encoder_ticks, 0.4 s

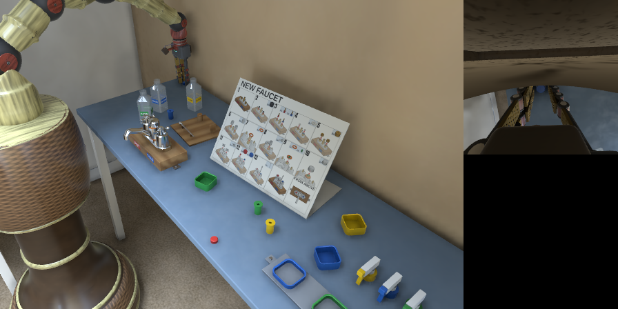R joints -15 58 20 47 -1 52 18, 799 210 25, 4 0 -100, -3 -100 0, 31. Torso joints 279. Base. Camera -114 -1239 809, 52 62 -59, 77 -64 0
1872,2712,2271,2587,2037,2641,2251,31,279,0,0,2048

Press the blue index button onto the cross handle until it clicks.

1870,2710,2273,2590,2030,2637,2257,12,279,0,0,2048
